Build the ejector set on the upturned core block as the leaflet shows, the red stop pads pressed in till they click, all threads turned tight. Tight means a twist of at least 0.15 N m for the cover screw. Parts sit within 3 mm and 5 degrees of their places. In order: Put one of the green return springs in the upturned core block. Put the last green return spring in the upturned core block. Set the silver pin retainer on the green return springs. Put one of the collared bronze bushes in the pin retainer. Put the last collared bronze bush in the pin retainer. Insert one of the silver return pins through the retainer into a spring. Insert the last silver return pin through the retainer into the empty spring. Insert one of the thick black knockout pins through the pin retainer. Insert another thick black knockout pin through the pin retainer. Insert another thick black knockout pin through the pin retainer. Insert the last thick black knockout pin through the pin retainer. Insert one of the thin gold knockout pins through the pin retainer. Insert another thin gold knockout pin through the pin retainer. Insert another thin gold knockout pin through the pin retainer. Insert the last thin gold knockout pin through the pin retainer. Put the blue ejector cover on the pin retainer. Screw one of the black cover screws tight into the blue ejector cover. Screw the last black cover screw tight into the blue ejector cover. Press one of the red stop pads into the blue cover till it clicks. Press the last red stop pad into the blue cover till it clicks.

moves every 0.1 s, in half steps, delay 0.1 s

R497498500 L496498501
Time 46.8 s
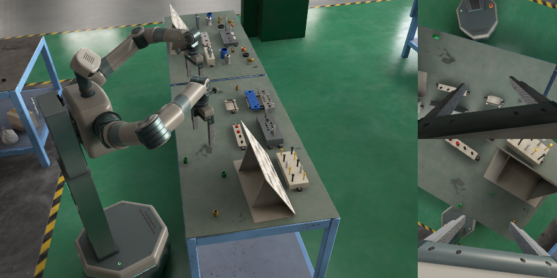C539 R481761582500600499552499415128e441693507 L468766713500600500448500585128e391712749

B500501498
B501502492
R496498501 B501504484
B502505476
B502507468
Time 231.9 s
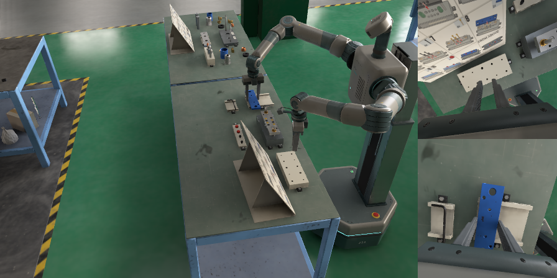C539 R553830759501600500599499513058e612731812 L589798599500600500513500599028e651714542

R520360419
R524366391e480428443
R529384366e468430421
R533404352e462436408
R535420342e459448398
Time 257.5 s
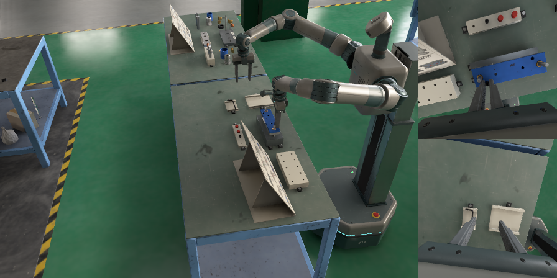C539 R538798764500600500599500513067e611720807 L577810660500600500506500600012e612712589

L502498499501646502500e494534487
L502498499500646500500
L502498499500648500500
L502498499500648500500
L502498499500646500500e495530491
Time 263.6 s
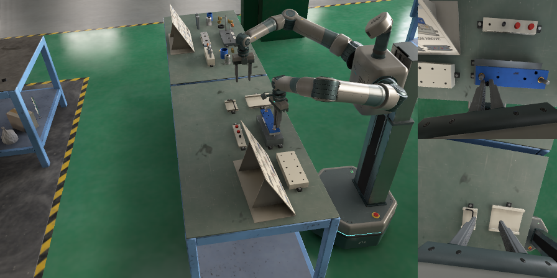C539 R538798764500600500599500513067e611720807 L577810660500600500476500597012e613710589

L502498499500646500500e492536485
L502498499500646500500
L503498497500646500500
L503498497500648500500e495530488
L503498497500648500500
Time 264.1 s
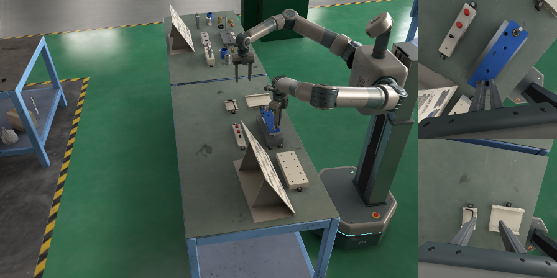C539 R538798764500600500599500513067e611720807 L577810660500600500569500572012e612717586

L502498499500646500500
L502496499500646500500
L502496499500646500500e495526494
L502496499500646500500
L502496499500646500500
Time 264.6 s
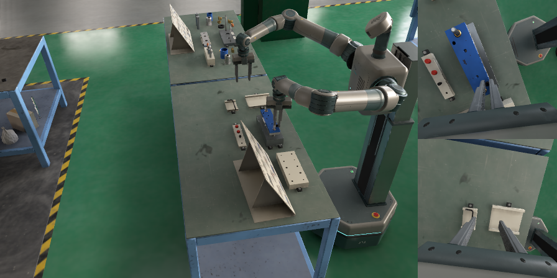C539 R538798764500600500599500513067e611720807 L577810660500600500598500479012e611723584

L502496499500646500500e496524495
L502496499500648500500
L502496499500622500500
L502496499501580502500
hold
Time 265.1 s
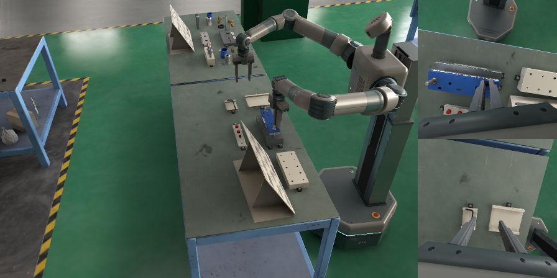C539 R538798764500600500599500513067e611720807 L577810660500600500536500407012e610727583

hold
hold
hold
L502496499500456500540e500490506
L502496499500410500540
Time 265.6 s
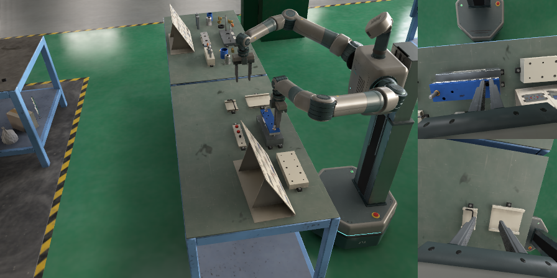C539 R538798764500600500599500513067e611720807 L577810660500600500520500402012e610728583

L502496499500372500540
L504498499500360500534
L504500499500356500500e501480510
L504500499500354500500
L503498497500354500500
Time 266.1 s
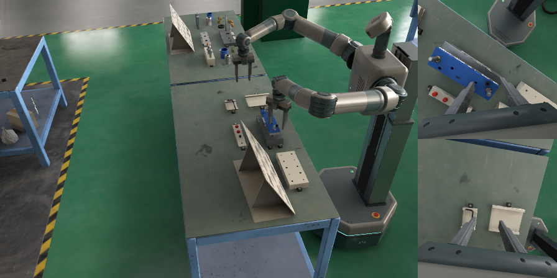C539 R538798764500600500599500513067e611720807 L577810660500600500582500443076e610724584

L502498499500354500500e502476511
L503498497500354500500
L502498499500354500500
L503498497500354500500
L502498499501354502500e503474513
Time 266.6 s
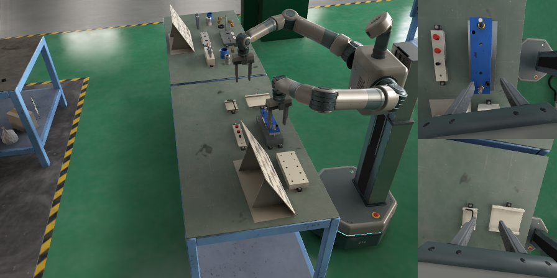C539 R538798764500600500599500513067e611720807 L577810660500600500592500540076e611719585

L502498499501354502500
L503498500500354500500
L504498499500354500500
L504498499500354500500e504468520
L503498497500354500500
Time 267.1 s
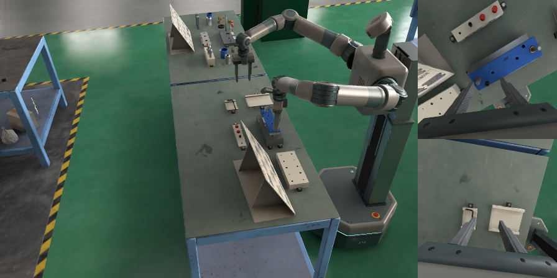C539 R538798764500600500599500513067e611720807 L577810660500600500515500599076e612713588

L502498499500354500500
L502498499500354500500
L502498499500354500500e505464527
L503498497500352500500
L503496497500360500500
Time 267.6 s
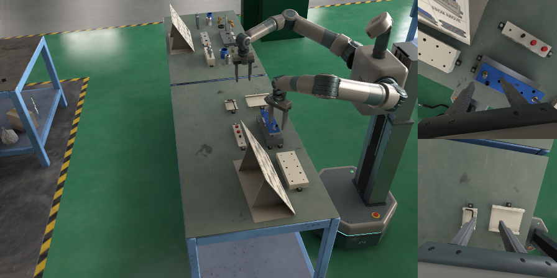C539 R538798764500600500599500513067e611720807 L577810660500600500424500565076e614706592

L503498497500398500500
hold
L500498497500478500500
L502498499
hold
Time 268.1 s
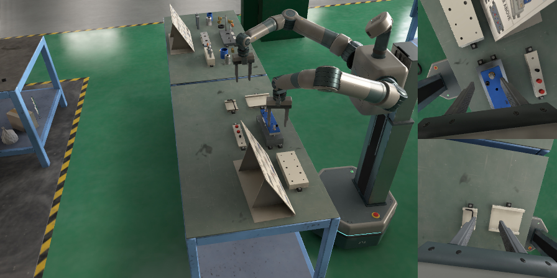C539 R538798764500600500599500513067e611720807 L577810660500600500400500506076e615700596

hold
hold
L503498497500500500460
L503498497500500500460
L503498497500500500460
L503498497500500500465
